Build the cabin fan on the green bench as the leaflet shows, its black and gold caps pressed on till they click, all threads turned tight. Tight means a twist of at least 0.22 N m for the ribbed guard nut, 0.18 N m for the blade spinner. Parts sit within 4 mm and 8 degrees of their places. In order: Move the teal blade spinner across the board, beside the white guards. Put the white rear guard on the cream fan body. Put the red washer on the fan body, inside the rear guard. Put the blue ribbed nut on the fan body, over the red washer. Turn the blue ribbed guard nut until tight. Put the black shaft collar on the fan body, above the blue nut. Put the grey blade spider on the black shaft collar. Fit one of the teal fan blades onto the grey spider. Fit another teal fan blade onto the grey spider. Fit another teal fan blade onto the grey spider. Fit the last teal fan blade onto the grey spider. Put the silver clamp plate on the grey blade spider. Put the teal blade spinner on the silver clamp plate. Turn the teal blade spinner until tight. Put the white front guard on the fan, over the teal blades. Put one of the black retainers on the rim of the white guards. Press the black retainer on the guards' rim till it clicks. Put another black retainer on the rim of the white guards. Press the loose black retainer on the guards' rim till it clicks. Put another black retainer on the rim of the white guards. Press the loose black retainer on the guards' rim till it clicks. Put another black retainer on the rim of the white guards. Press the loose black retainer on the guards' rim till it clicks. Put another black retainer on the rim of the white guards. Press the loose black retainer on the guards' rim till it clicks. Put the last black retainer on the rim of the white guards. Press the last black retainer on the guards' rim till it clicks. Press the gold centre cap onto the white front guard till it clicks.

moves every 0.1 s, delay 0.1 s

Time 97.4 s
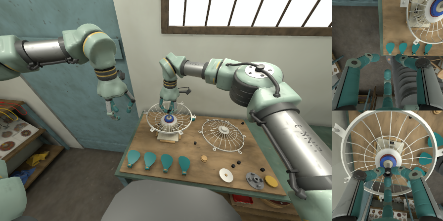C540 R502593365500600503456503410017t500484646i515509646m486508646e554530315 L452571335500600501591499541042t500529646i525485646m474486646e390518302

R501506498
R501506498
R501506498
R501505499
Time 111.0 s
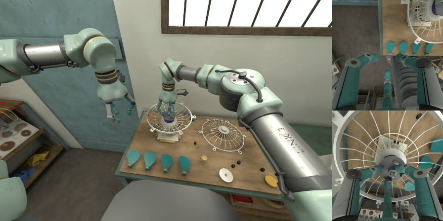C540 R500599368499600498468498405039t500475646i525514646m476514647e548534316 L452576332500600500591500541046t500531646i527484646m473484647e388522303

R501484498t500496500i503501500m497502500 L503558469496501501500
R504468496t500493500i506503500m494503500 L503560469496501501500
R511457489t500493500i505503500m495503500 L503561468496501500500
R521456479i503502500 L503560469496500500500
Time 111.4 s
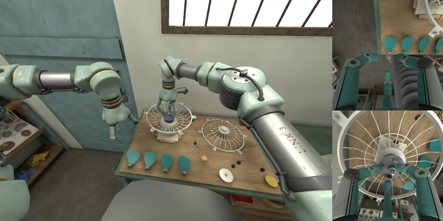C540 R501593368500600498468498405049t500468646i529516646m472516647e549529315 L453596322499600496591502540047t500532646i527484647m472484647e386533305

R533462468 L503560469496500500500
R542469461 L503559471496500500500
R548477456500501500500 L502554475
R550482454 L502545480498500500500e504528505
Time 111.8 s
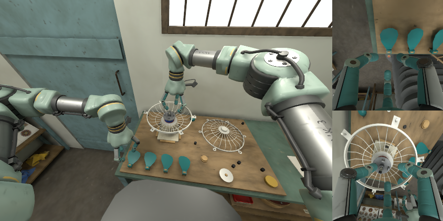C540 R511581358499600499468499405054t500465646i531518646m469518647e568519311 L454617312499600491592505540047t500532646i527484647m472484647e386546308

R550486453500500499500 L501529487
R550488452
R550490452
R551491452
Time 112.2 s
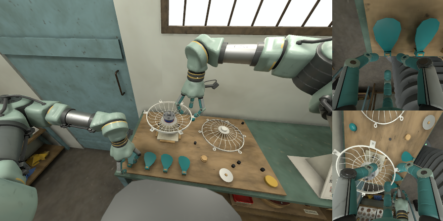C540 R528576343500600500468500405055t500465646i531518646m469518647e589514302 L454627309499599490592505540047t500532646i527484647m472484647e387550309

R551492452
R551493453
R551494453500500500500
R551495453
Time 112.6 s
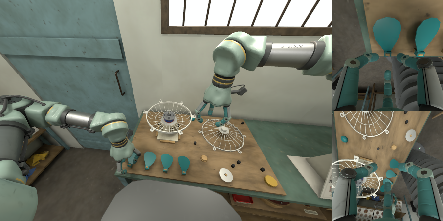C540 R546574327500600500468500405055t500465646i531518646m469518647e608513289 L453627309499599490591505540047t500532646i527484647m472484647e386550309

R550495452
R550495452
R550496452
R550496453
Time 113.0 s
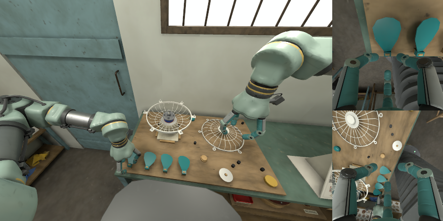C540 R561572314500600500468500405055t500465646i531518646m469518647e621515277 L453627309499599490591505540047t500532646i527484647m472484647e386550309

R550497453
R548498454
R543501459
R535503466
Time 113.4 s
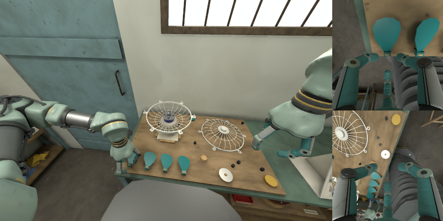C540 R580572297500600500468500405055t500465646i531518646m469518647e637523252 L453627309499599490591505540047t500532646i527484647m472484647e386550309

R522503478
R510501489500500499500
R502500497
hold
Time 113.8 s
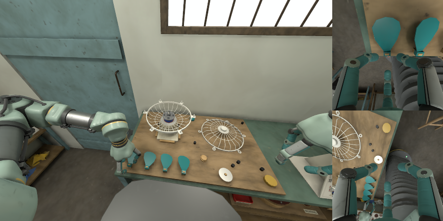C540 R588573290500600500468500405055t500465646i531518646m469518647e640527245 L453627309499599490591505540047t500532646i527484647m472484647e386550309

hold
hold
Lm490494501
Lm488493502
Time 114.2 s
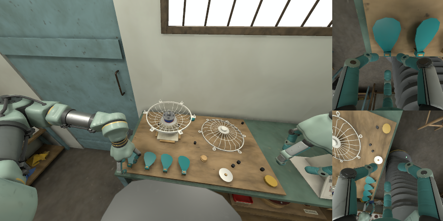C540 R588573290500600500468500405055t500465646i531518646m469518647e640527245 L453627309499599490591505540048t500532646i527484647m472484647e386550309

Lm488493502
Lm488493501
Lm488493500
Lm488493499
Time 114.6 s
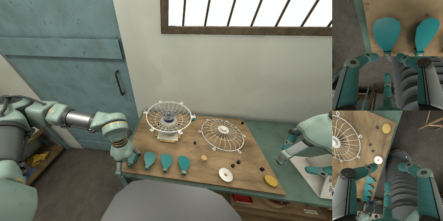C540 R588573290500600500468500405055t500465646i531518646m469518647e640527245 L453627309499599490591505540059t500532646i527484647m457476649e386550309

Lm488493499
Lm488493498
Lm488493497
Lm488493497
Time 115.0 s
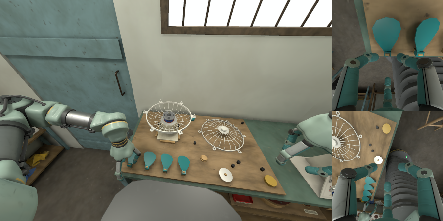C540 R588573290500600500468500405055t500465646i531518646m469518647e640527245 L453627309499599490591505540070t500532646i527484647m443467647e386550309

Lm488493496
Lm488493495
Lm488493495
Lm488493494
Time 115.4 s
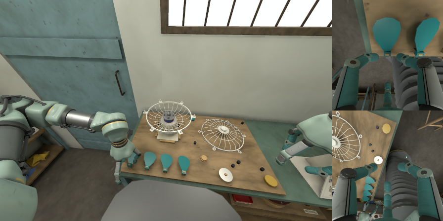C540 R588573290500600500468500405055t500465646i531518646m469518647e640527245 L453627309499599490591505540079t500532646i527484647m431460644e386550309

L499503500500501500500m491494495
L499510500m492495496
L499516500500501501500
L499519500m495498498
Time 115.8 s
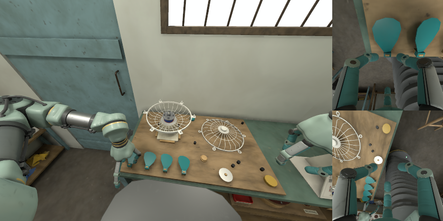C540 R588573290500600500468500405055t500465646i531518646m469518647e640527245 L453629309499599489592505539090t500532646i527484647m418452637e387552310

L499516500m495498497
Lm496498497
L500503499m496497497
hold
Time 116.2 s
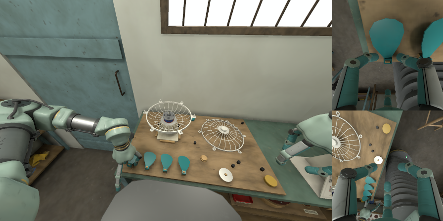C540 R588573290500600500468500405055t500465646i531518646m469518647e640527245 L453634309498599489592506539094t500532646i527484647m412450634e387554310

Lm498498499
Lm498499499
L499499499t500491501i494504501m497499499
Lt500492501i495503501m497499498
Lt500491500i495503501m497498497
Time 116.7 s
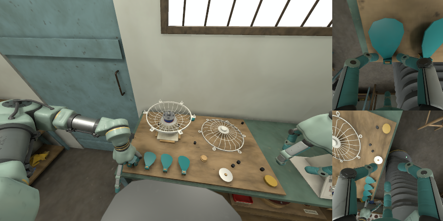C540 R588573290500600500468500405055t500465646i531518646m469518647e640527245 L453634309498599489592506539093t500528647i525485647m408447632e387555310

Lt500492499i493504500
Li493504499
Li493504499
Lt500497500
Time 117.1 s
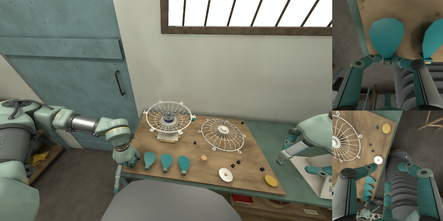C540 R588573290500600500468500405055t500465646i531518646m469518647e640527245 L453634309498599490592506539083t500519647i518489647m406445630e387555310

Lt500496500m499500500
Lt500494499i497502499
Lt500494498i496503498
Lt500493497i495504498
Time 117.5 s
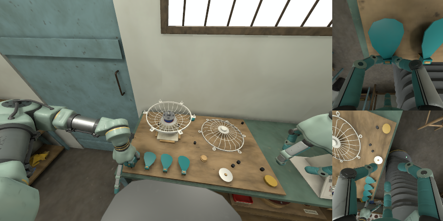C540 R588573290500600500468500405055t500465646i531518646m469518647e640527245 L453634309498599490592506539080t500517647i515490647m405445630e387555310

Li494505497
Lt500494496i494506497
Li494507496
hold
L499490499
L499475499
L500457500
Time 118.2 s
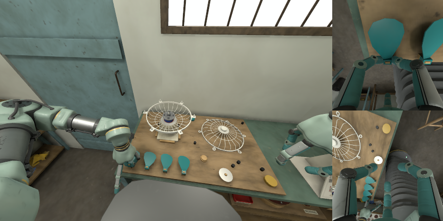C540 R588573290500600500468500405055t500465646i531518646m469518647e640527245 L453633309498599489592506539080t500518646i515491646m405445630e387554310

L501443501501500499500
L504436503502500499500
L506434506
L510435511502500500500e509458500
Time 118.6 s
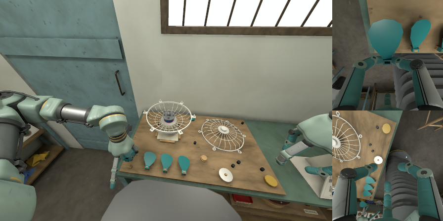C540 R588573290500600500468500405055t500465646i531518646m469518647e640527245 L454614310499600491592505539080t500517646i515490646m405445630e386541308

L515437517
L521441524502500500500
L526448530
L531457537502500500500
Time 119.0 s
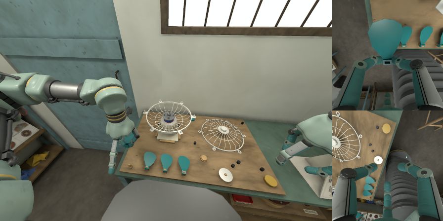C540 R588573290500600500468500405055t500465646i531518646m469518647e640527245 L459594317499600493592504539080t500517646i515490646m405445630e392528310

L535467543502500500500
L539477547503500500500
L540485549
L541493550503500499500
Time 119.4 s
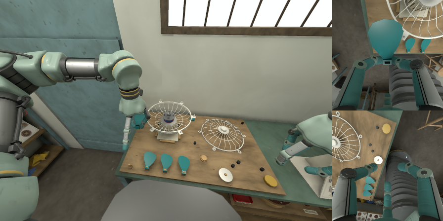C540 R588573290500600500468500405055t500465646i531518646m469518647e640527245 L471583332499600495592503539080t500517646i515490646m405445630e406522317

L541498550
L541502550503500499500
L541506550503500500500
L540510550503500500500
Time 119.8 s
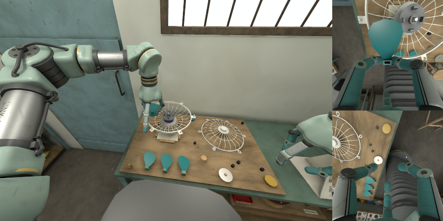C540 R588573290500600500468500405055t500465646i531518646m469518647e640527245 L485582350499600497592502540080t500517646i515490646m405445630e424522323

L540515549503500500500
L534521543
L526527533
L515525521502500499500
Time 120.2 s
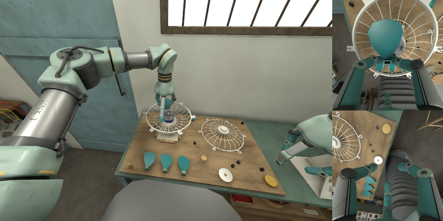C540 R588573290500600500468500405055t500465646i531518646m469518647e639527245 L497587365499600498592502539080t500517646i515490646m405445630e438525327

L506516510
hold
hold
L499499498501500500500
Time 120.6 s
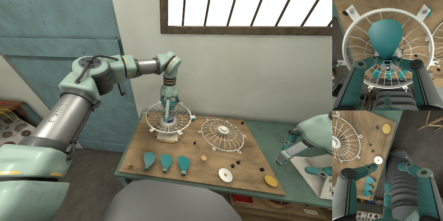C540 R587573290500600500468500405055t500465646i531518646m469518647e639527244 L501593370499600500592501539080t500517646i515490646m405445630e444530328

hold
hold
L499499499
L499499500499499502500
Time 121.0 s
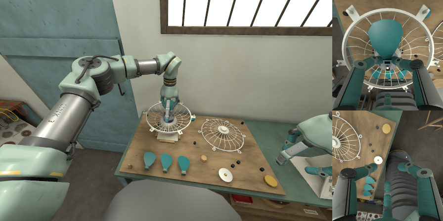C540 R588573290500600500468500405055t500465646i531518646m469518647e639527245 L501593370499600500592501539080t500517646i515490646m405445630e444530329

L499499500497499504500
L500501500497499504500
L500503499
L499505499
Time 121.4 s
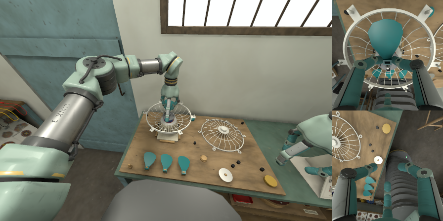C540 R588573290500600500468500405055t500465646i531518646m469518647e640527245 L502594371496600498591505540080t500517646i515490646m405445630e448530329

L498506498
L498506498
L498506498
L499505499
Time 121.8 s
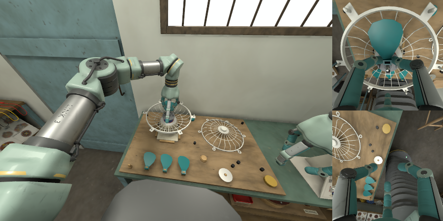C540 R588573290500600500468500405055t500465646i531518646m469518647e640527245 L501596370495600497591506540080t500517646i515490646m405445630e448531329

L499505499
L499505499
L499506499
hold
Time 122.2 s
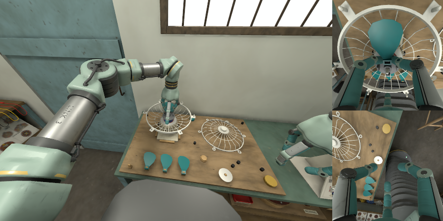C540 R588573290500600500468500405055t500465646i531518646m469518647e639527245 L502598370495600497591506540080t500517646i515490646m405445630e448533329

hold
hold
Lt500500501i500501500
Lt500501502i501502500
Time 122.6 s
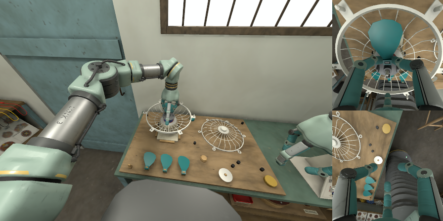C540 R588573290500600500468500405055t500465646i531518646m469518647e639527245 L502599371495600497591506540080t500517646i515490646m405445630e448533329

L498499498t500501503i501504501
Li500505500
L497500499t500499501i498506499
Lt500498499i496506498
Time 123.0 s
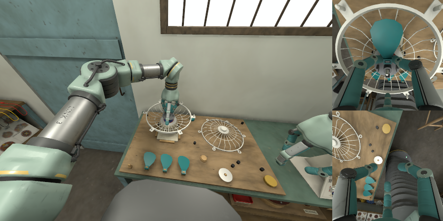C540 R588573290500600500468500405055t500465646i531518646m469518647e639527245 L501599370495600497591505540082t500518648i517491648m405445630e448533329

Lt500497497i495505497
Lt500497495i495504496
hold
Lt500495495i495503497
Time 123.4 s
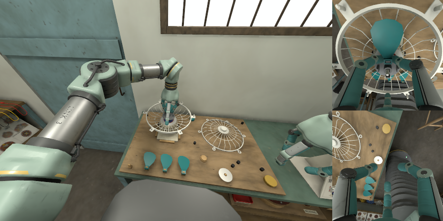C540 R588573290500600500468500405055t500465646i531518646m469518647e639527245 L501599370495600497591505540081t500519646i515492646m405445630e448533329

Lt500494497
Lt500506498i505498499
Lt500506497i506499499
Li507500499
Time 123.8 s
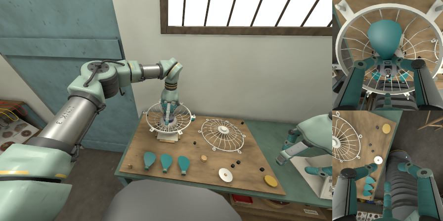C540 R588573290500600500468500405055t500465646i531518646m469518647e639527245 L501599370495600497591506540083t500520644i516490645m405445630e448533329

Lt500512501i507498500
Lt500511504i508495501
Lt500508504i508494501
Li506495502
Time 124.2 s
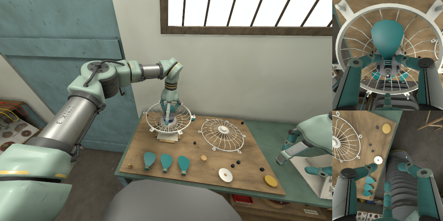C540 R588573290500600500468500405055t500465646i531518646m469518647e639527245 L501599370495600497591506540097t500533645i524487645m405445630e448533329

Lt500500501i504497501
Lt500500501
hold
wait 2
L499482498
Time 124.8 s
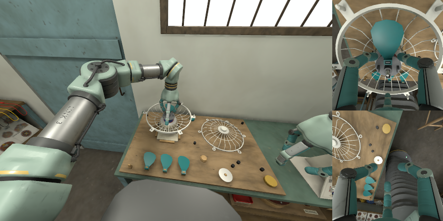C540 R588573290500600500468500405055t500465646i531518646m469518647e639527245 L501599370495600497591506540102t500534647i529483647m405445630e448533329

L498467497
L495457489
L490460479499500499500
L483470463
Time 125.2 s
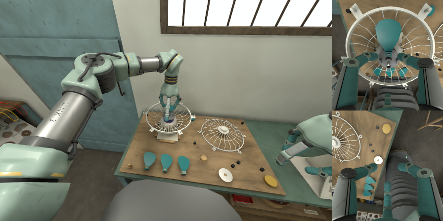C540 R587573290500600500468500405055t500465646i531518646m469518647e639527244 L500588368495600497591505540102t500534647i530483647m405445630e445526327

L477480450
L473492441498500499500
L472500437
L472507437497500499500
